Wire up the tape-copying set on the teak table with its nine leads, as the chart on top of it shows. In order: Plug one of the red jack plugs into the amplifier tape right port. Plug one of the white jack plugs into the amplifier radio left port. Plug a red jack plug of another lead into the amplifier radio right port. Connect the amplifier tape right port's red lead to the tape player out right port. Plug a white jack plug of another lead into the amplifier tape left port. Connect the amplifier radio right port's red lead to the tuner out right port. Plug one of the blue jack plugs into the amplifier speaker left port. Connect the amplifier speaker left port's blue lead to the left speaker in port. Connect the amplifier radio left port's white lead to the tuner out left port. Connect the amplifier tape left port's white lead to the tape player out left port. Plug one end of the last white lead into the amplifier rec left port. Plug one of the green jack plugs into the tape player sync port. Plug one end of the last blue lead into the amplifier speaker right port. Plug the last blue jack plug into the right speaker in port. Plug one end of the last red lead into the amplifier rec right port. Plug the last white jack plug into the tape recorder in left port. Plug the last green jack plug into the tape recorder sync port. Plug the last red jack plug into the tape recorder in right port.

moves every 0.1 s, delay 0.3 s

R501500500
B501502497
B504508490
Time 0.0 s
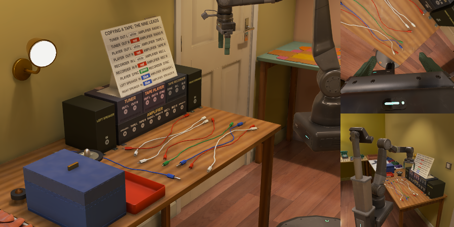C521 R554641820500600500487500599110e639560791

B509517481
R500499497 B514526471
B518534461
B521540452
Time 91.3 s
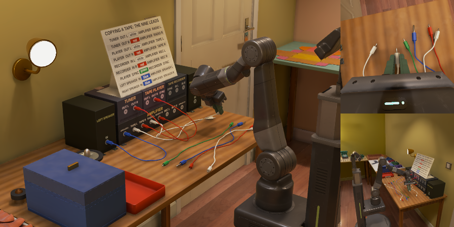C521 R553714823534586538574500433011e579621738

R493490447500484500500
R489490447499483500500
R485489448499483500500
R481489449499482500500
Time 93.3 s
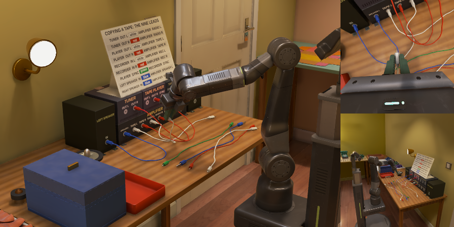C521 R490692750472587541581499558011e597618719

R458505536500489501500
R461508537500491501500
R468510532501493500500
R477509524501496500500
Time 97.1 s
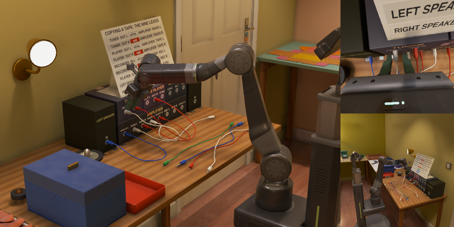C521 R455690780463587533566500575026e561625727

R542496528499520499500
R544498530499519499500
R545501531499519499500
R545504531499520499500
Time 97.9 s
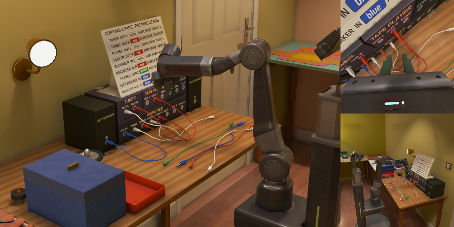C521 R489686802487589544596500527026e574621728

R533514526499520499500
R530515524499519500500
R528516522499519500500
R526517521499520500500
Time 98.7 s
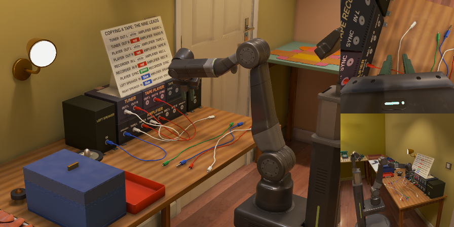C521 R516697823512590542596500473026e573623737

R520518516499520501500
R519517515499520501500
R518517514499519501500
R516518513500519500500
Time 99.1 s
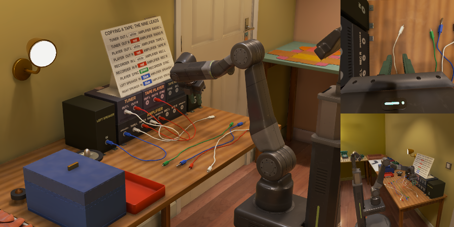C521 R527706832524591535582500443026e568625744

R515518513500520500500
R515518511500519501500
R513517509500518501500
R510514505500514501500
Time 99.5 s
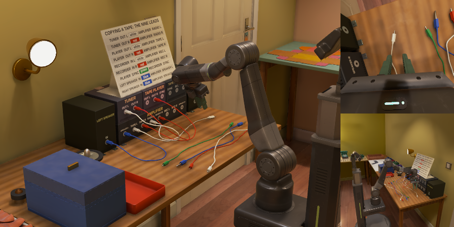C521 R534714839532591525562500422026e565629753

R506510503500509501500
R503504501500504500500
hold
R500499499500500500500
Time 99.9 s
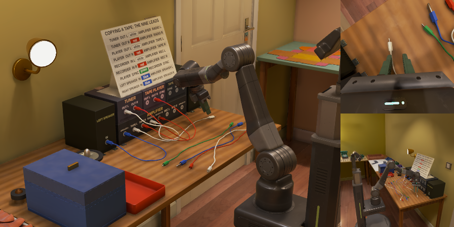C521 R539721843536592516542500409026e562633760

hold
R500499499
hold
hold
R499499499
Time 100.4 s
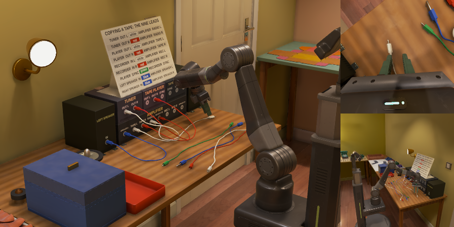C521 R540723843536592514537500407026e562634761

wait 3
R502497502501497499495
R504494506501494498500
R505494509502490497500
R505496510502487496500
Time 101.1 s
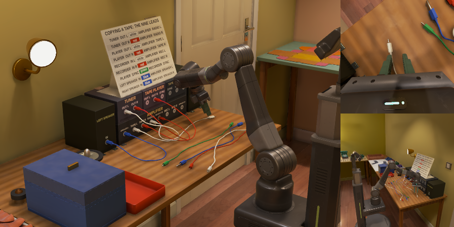C521 R540723843536592514537500407026e561634761

R506498510503485495500
R505500510503486495500
R505503510503489496500
R505505509502492498500
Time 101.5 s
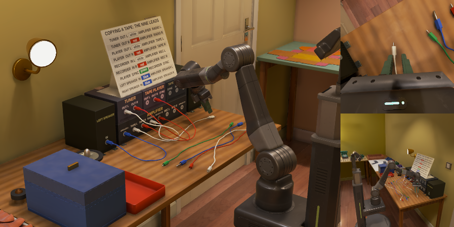C521 R542721847538590521549500413021e562633761

R504504505501496499500
hold
hold
hold
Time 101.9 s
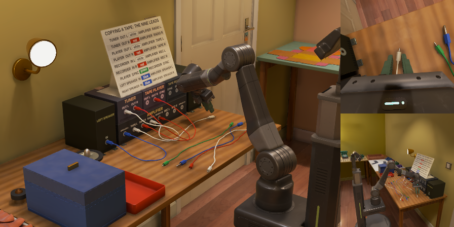C521 R544722851538587531563500422021e563633761

R501507498500503500500
R502515498500506500500
R502518498500507500500
R503515498501507500500
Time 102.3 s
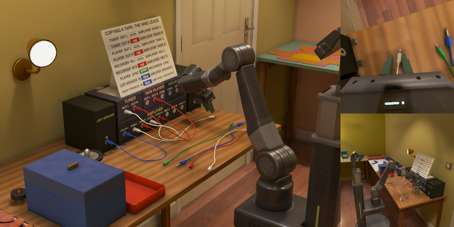C521 R544723852539587531563500423021e563633761

R502509498
hold
hold
R500499499500500500479
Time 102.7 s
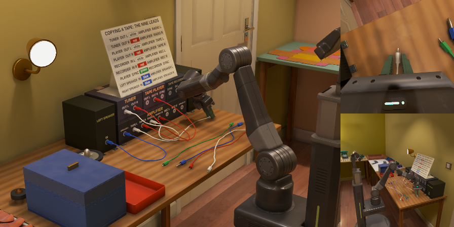C521 R545730851542586528555500417021e560636764

hold
hold
hold
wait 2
R500497499
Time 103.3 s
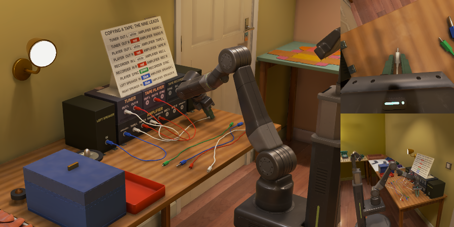C521 R545730851542586528555500417012e560636765

R500489497500498500500
R499478494500495501500
R498466485500490501500
R498459476500485500500
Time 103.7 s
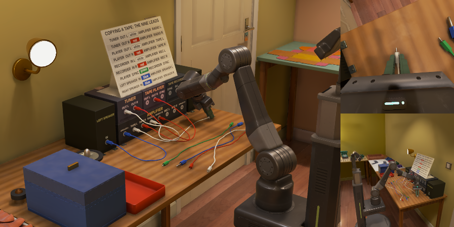C521 R545730851542586528555500417011e560636765

R498458468500482500500
R498460464500482500500
R498463461500482500500
R498465459500482499500
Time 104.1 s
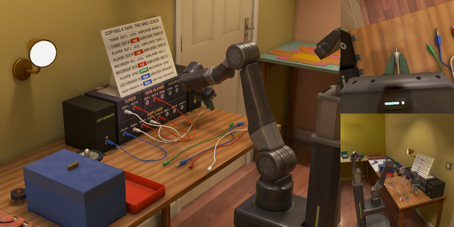C521 R544715844536587535569500428011e566629755

R497470456499482500500
R497475453499482500500
R498483450500481500500
R499492448500481500500
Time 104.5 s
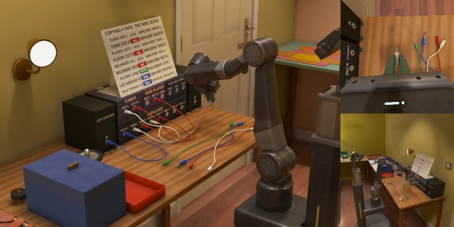C521 R543702829527586543584500446011e580621736

R499504448499482500500
R497512450499482500500
R488511456499482500500
R478506464499481500500
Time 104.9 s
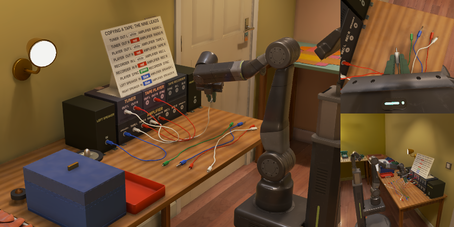C521 R542694806513586549597500475011e597618720

R469498481499481500500
R464491497499481501500
R460489507500481501500
R460490511500481500500
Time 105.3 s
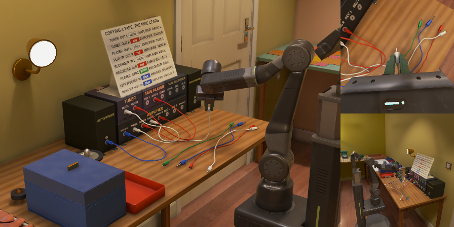C521 R535698788500586550600499502011e610619714

R460491512500481500500
R459491512500481501500
R457493511500481501500
R456495510500481500500
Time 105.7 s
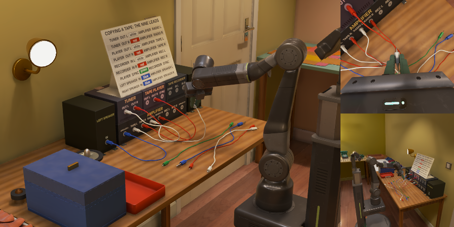C521 R519693791486587548596500530011e604618717

R455498511501481500500
R454502511500481500500
R455507512500481501500
R459511514500482501500
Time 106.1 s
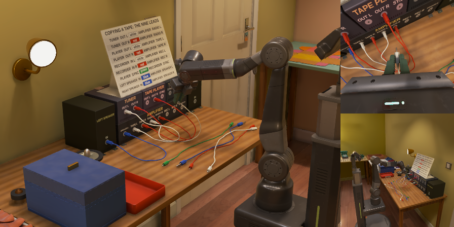C521 R500691796473587541583500555011e592618721

R470511513500486501500
R480509510500490500500
R491504505
R498501501
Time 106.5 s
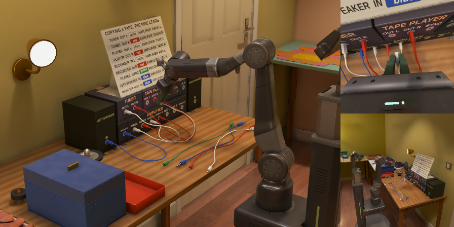C521 R482694802463587533566500575011e578620729

hold
hold
R501499500500499500500
hold
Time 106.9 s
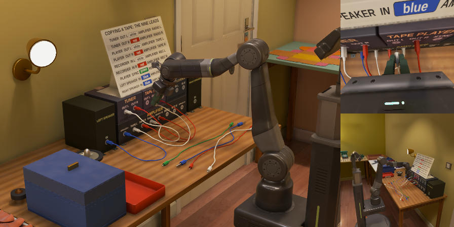C521 R478696804461587530561500579011e572622732

R499500502
R494500505501500501500
R491500507
R491500507
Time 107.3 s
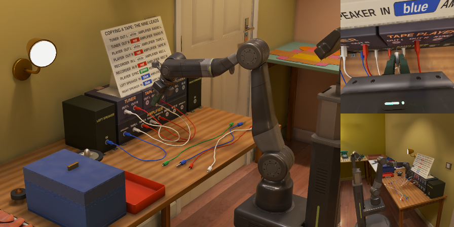C521 R478696804460587530560500580011e573622732

R492499507500500501500
R491499507501500502500
R489499508502500503500
R487499509503500504500
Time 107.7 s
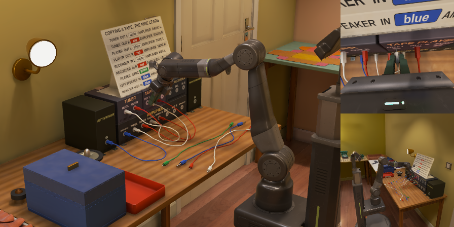C521 R475696807460587530561500580011e569623734

R486499510
R488499509503500504500
hold
hold
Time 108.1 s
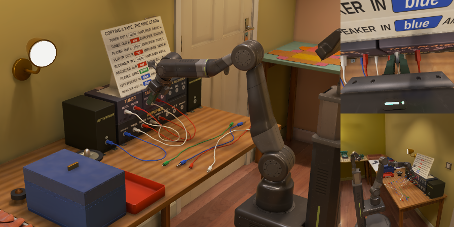C521 R473696808459586531561500580011e567624735

R492499506502500503500
R495499504502500502500
R497499502501500501500
R499499500500500501510
R500499500
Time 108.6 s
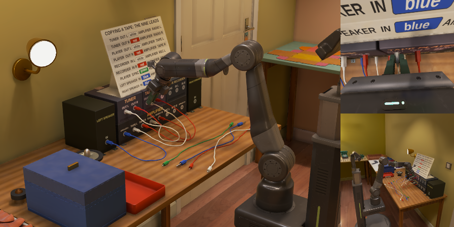C521 R473696808460586530561500579011e567624735

hold
hold
hold
hold
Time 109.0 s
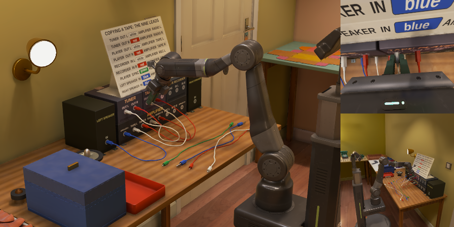C521 R473696808460587530561500579011e567624735

R501498499
R505490496500498500500
R511483490500496500500
R521484477500490500500
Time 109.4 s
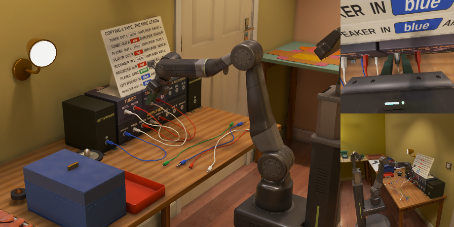C521 R473696808459586530561500579021e567624735

R529492464500484500500
R532500457500481500500
R532507456500480500500
R530512457500480499500
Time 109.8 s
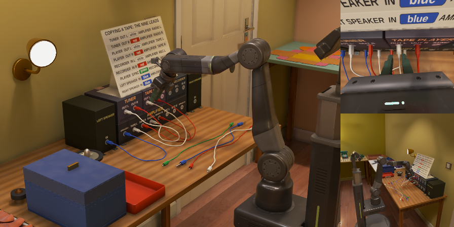C521 R479691801457586526552500585021e574622732

R529513459500480499500
R527513461500480500500
R525513462499480500500
R524513463499480499500
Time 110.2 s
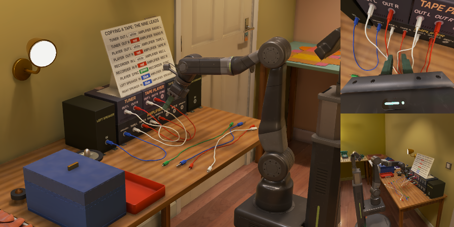C521 R490694785451586515529500596021e590618723

R523513464500480499500
R523513466500480500500
R523512467500481500500
R522512467499481499500
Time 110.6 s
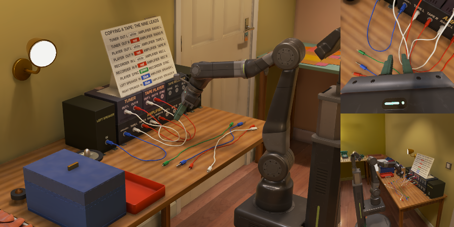C521 R502700767449586498496500600021e602618717

R522512467499480499500
R521512468500480499500
R521511469500480500500
R521511469500480500500
